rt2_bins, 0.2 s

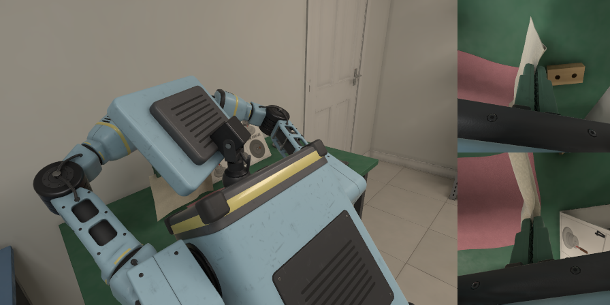R 532 -135 1009, 6 0 -100, 99 10 6, 2. L 515 54 1010, 5 2 -100, 99 9 5, 2. Base. Camera -248 339 1395, 72 -57 -40, -65 -76 -9

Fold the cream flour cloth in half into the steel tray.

0 147 105 128 128 127 131 248 145 105 128 128 126 131 248 128 128 128
